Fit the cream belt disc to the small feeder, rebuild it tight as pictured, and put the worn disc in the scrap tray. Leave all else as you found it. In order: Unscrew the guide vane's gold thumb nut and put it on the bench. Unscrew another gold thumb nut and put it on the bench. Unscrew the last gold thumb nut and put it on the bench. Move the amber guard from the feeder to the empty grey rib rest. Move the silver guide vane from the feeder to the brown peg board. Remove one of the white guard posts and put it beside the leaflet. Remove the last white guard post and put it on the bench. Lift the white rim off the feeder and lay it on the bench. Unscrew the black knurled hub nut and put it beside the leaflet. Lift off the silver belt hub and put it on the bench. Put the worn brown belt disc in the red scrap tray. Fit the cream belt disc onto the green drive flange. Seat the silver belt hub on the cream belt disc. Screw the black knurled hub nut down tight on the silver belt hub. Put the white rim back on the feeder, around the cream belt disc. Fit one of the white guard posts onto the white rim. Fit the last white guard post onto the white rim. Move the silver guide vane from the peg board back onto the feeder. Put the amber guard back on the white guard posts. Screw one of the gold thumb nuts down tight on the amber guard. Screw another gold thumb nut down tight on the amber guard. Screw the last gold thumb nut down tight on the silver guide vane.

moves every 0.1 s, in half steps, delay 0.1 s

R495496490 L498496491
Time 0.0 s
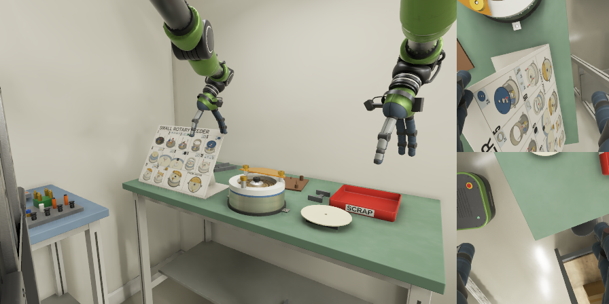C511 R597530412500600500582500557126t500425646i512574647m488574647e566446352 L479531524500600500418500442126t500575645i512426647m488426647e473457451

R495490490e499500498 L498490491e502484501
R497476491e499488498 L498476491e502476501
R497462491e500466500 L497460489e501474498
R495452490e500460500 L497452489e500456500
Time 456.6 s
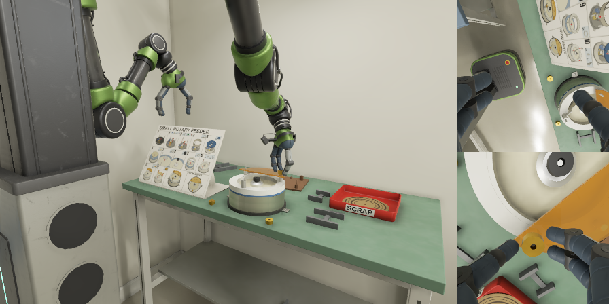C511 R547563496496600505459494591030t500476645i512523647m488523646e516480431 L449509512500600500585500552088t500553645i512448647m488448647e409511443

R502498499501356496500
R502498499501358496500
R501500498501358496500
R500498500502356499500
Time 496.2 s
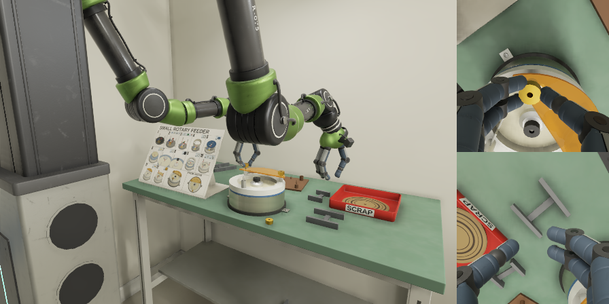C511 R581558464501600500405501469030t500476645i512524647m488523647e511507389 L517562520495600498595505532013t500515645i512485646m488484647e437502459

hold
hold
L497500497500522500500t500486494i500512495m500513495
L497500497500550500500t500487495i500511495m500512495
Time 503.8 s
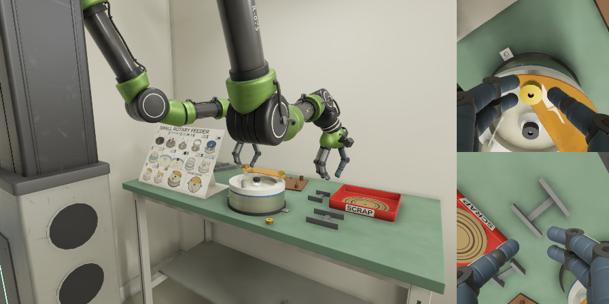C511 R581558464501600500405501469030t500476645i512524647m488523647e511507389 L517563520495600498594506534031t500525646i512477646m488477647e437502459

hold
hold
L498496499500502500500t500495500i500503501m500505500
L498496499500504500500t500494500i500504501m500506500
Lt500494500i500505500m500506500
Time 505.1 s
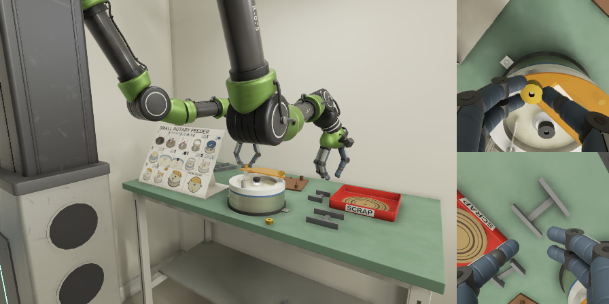C511 R581558464501600500405501469030t500476645i512524647m488523647e511507389 L516563520494600500600506499014t500517646i512485646m488485647e438501461

L497498497498640499500t500487495
L495498496498644499500
L495498496498644499500
L494498498498644499500
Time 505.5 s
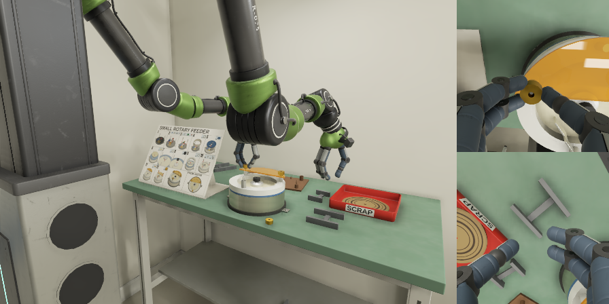C511 R581558463501600500405501469030t500476645i512524647m488523647e511507389 L516563519495600505568507427014t500516646i512486646m488485647e444495469

L494498498498644501500
L494498500498642501500
L494498500498642501500
L494496500499642502500
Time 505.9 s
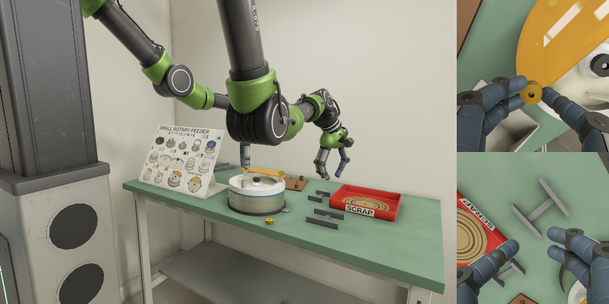C511 R581558463501600500405501469030t500476645i512524647m488523647e511507389 L516563519501600506493506400014t500516646i512486646m488485647e454484476

L494496500499644502500
L494496500501644502500
L493496502501644502500
L495498503501644502500
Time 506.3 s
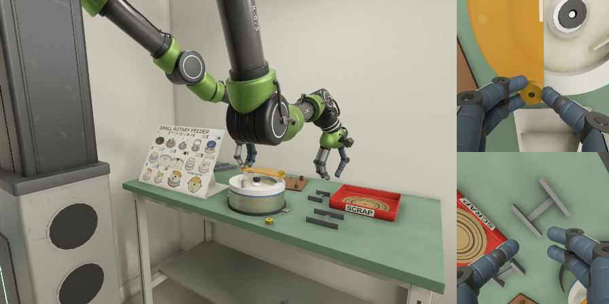C511 R581558464501600500405501469030t500476645i512524647m488523647e511507389 L516563519505600503422506438014t500517646i512486646m488486646e463474479

L495498503501644502500
L495498503502644501500
L497498503502644501500
L497498503504644501500
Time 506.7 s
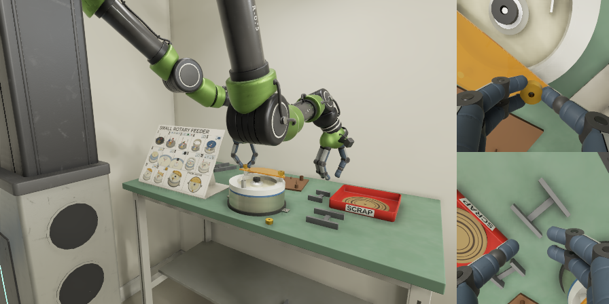C511 R581558463501600500405501469030t500476645i512524647m488523647e511507389 L516563520506600498401507515014t500516646i512486646m488485647e462480472

L499498502504644499500
L499498502504644499500
L499498502502644499500
L500498500502644499500
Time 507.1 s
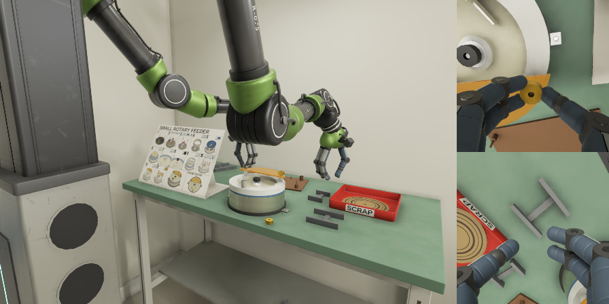C511 R581558464501600500405501469030t500476645i512524647m488523647e511507389 L516563520503600494445507583014t500516646i512485646m488485647e453492462

L500498500502642499500
L500498500502642499500
L501498498502634499500
L500498500503596497500
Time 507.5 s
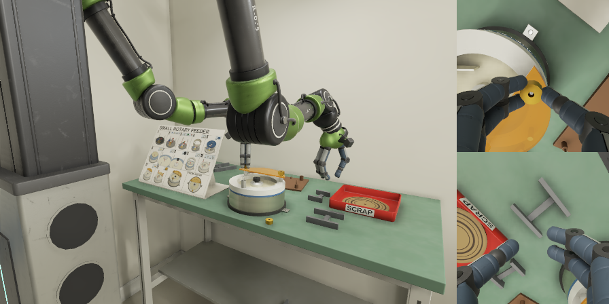C511 R581558464501600500405501469030t500476645i512524647m488523647e511507389 L516563520498600493524507597014t500516646i512485646m488485647e443500457

L498498499503552497500
hold
L498498499
hold
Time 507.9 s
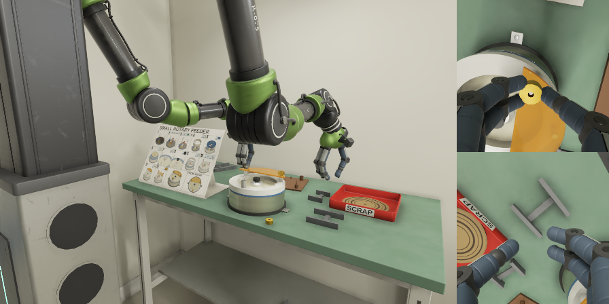C511 R581558463501600500405501469030t500476645i512524647m488523647e511507389 L516563520497600496553505584014t500516645i512485646m488485647e439502456

hold
Lt500494498i500504499m500505499
L498498499500494500500t500501500i500501500m500501500
L496498499500474500500t500502500i500499500m500499500
L496498499500448500500t500503500i500497500m500497500
L496500499500414500500t500503500i500496500m500496500
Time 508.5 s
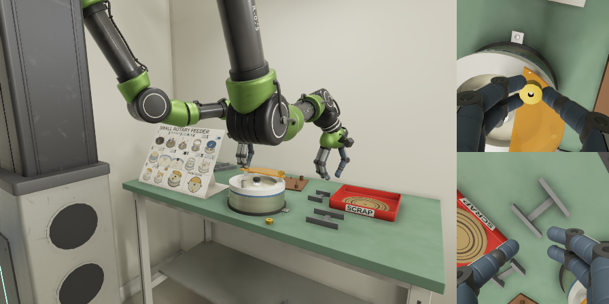C511 R581558463501600500405501469030t500476645i512524647m488523647e511507389 L516563520497600495550505587017t500518646i512484647m488483647e439502456

L496500499500386500500t500506500i500493500m500493500
L496498499500368500500
L496496499500360500500m500497500
L496496499502356501500m500499499
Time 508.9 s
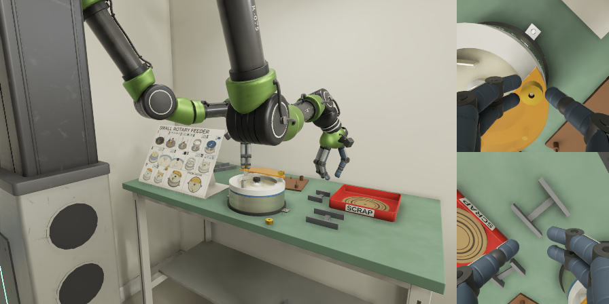C511 R581558464501600500405501469030t500476645i512524647m488523647e511507389 L516563520501600494495506600028t500523646i512478647m488477647e444499458

L496498499501356502500
L494498498499356502500
L495496496499356502500
L495496496499356502500
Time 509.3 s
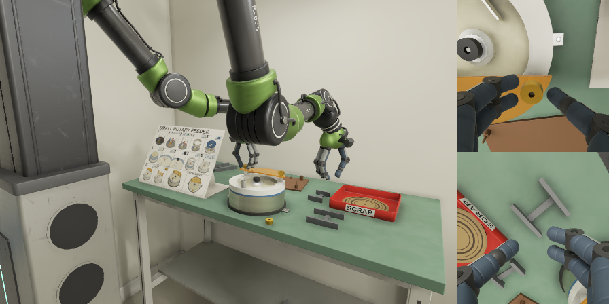C511 R581558464501600500405501469030t500476645i512524647m488523647e511507389 L516563520506600497423506563031t500524646i512477647m488477646e455490464

L495496496499358502500
L495496496498358501500
L495496496498356501500
L495494494498356501500
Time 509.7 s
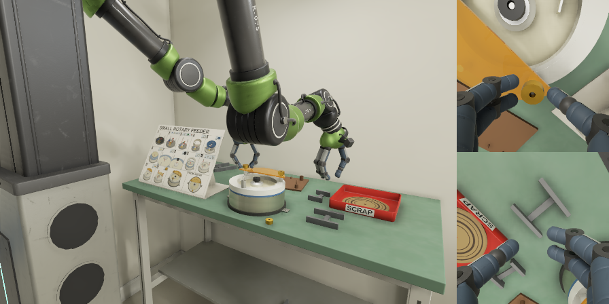C511 R581558464501600500405501469030t500476645i512524647m488523647e511507389 L516564520506600502401506486031t500524646i512477647m488476646e463478473

L495494494498356499500
L497496495498356499500
L497498495499356498500
L499496496499356498500
